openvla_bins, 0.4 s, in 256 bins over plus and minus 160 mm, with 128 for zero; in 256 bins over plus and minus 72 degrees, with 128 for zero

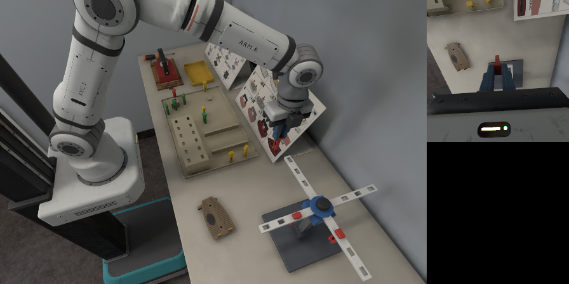R 189 -21 653, 2 61 79, 95 -25 17, 13. Base. Camera 811, -4 -62 -78

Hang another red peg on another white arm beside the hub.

170 179 77 128 127 126 0 128 128 128
